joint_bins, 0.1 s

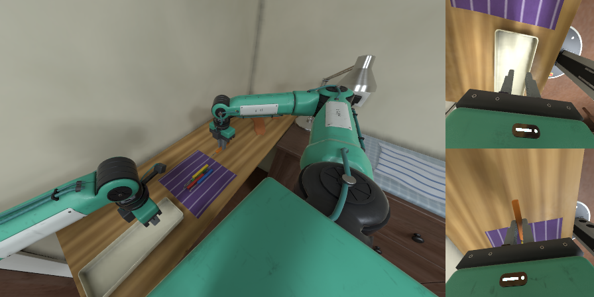R joints 86 75 -93 116 -95 84 -54, 486 -407 899, 0 -1 -100, -100 -9 0, 12. L joints 78 16 -84 121 81 -98 21, 388 -20 922, -1 0 -100, -99 -13 1, 26. Torso joints 601. Base. Head -43 45. Camera 114 -58 1395, 51 -49 -71, -69 -73 0

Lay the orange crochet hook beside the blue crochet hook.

126 121 129 136 126 129 141 0 128 128 128 128 128 128 128 60 128 128 128 128 128 128
